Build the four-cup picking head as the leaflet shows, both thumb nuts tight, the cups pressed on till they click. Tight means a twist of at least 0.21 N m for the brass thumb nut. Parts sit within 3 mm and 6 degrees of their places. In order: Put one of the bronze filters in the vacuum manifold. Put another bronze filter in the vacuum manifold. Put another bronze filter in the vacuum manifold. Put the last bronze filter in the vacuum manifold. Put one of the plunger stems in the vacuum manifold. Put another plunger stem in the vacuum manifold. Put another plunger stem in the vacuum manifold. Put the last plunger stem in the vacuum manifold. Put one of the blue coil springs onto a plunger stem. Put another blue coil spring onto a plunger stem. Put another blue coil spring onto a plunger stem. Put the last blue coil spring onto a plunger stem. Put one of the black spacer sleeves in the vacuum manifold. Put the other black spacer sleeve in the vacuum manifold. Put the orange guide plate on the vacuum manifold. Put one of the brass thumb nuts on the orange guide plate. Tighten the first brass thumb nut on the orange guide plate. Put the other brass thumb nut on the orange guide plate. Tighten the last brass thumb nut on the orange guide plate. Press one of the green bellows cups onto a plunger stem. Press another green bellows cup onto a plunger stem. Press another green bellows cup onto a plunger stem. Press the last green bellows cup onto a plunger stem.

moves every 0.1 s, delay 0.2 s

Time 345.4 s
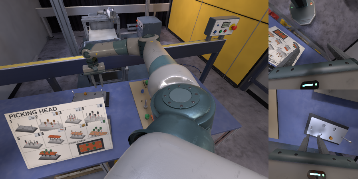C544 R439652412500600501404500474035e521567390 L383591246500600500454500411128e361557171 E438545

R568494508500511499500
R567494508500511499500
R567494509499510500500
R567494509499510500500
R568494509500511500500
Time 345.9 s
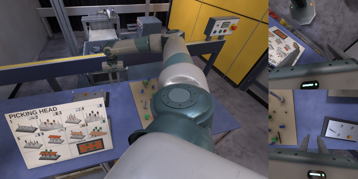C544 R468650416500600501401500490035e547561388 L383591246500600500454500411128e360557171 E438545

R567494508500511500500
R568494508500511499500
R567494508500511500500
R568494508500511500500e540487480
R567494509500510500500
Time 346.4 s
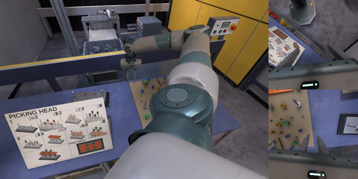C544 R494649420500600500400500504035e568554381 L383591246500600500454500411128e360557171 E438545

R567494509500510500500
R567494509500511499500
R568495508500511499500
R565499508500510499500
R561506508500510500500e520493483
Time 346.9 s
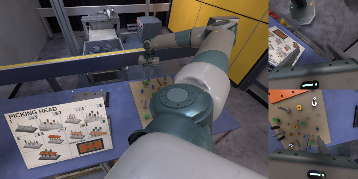C544 R522646424500600500402500519035e585548371 L382591246500600500454500411128e360557171 E438545

R548513506500508500500e512499490
R530516503
R514514501
R505509500
hold
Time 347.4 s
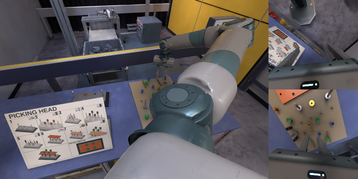C544 R548650428500600500406500534035e592545365 L382591246500600500454500411128e360557172 E438545

hold
hold
hold
hold
hold
R500504498
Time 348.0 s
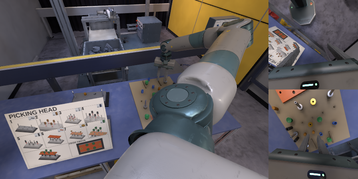C544 R549652428500600500406500534035e592545366 L382591246500600500454500411128e360557171 E438545

R500512498
R500527498
R500539498500501500500
R500544499
R500542499
R501531499
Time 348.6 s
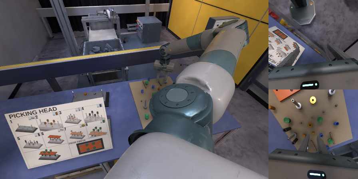C544 R549658428500600500406500534035e589547368 L382591246500600500454500411128e360557172 E438545

R501520498
hold
hold
hold
R500499499
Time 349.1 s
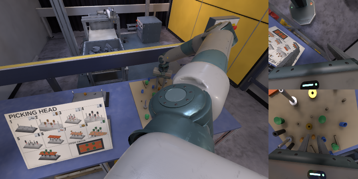C544 R549673428500600499406500535035e583550372 L382591246500600500454500411128e360557171 E438545

hold
hold
R500499499500500500465
hold
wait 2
R501495498
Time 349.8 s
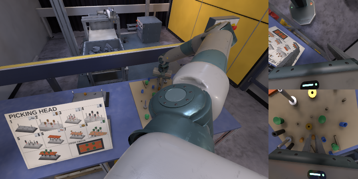C544 R549674428500600500406500535017e583550373 L382591246500600500454500411128e360557171 E438545

R501487498
R501473499e513497491
R500456499
R496446498500499500500
R487443496500497500500
R480453495500496500500
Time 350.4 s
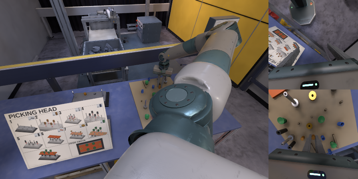C544 R549666428500600500406500535017e587549370 L382591246500600500454500411128e360557171 E438545

R477468495500496500500
R482483496500497500500
R489493498
R496497498
hold
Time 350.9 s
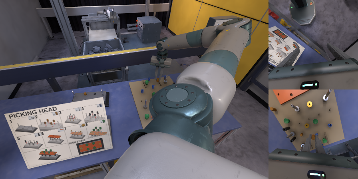C544 R542649427500600500405500530017e591545367 L382591246500600500454500411128e360557172 E438545

hold
hold
R494499498500499500500
R485499497500497500500
R470499494500494500500
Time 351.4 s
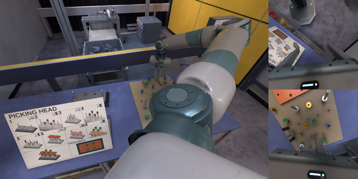C544 R541648427500600500405500530017e591545367 L382591246500600500454500411128e360557172 E438545

R456498492500492500500
R444498490500490500500
R438498489500489500500
R435499488500488500500
R435499489500488500500
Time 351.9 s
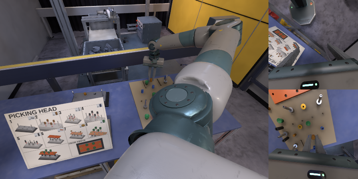C544 R527648425500600500402500521017e585547371 L382591246500600500454500411128e360557172 E438545

R435498489500488501500
R435498489500488501500
R435498488501488501500
R434498488501488500500
R434498488500488500500e449515519
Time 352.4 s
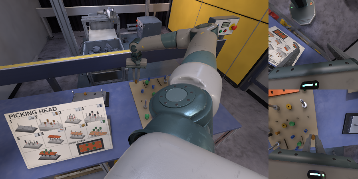C544 R500648420500600500400500504017e570553380 L382591246500600500454500411128e360557171 E438545

R435498489500488500500e446513517
R435498489500488501500
R435498488501488501500
R435498488501488501500
R435498488501488500500
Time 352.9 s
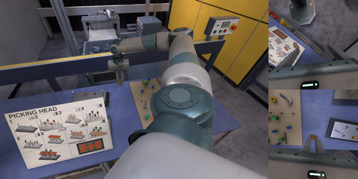C544 R472648416500600500401500486017e550560388 L383591246500600500454500411128e360557171 E438545

R435499489501488500500
R435501489500488500500
R437507489500488500500
R441515489501489501500
R455526491501492501500e449514494
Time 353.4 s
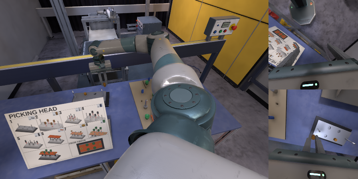C544 R444648412500600500405500469017e525565391 L383591246500600500454500411128e361557172 E438545

R471534493501495501500
R487531496
R496522498
R500511499
hold
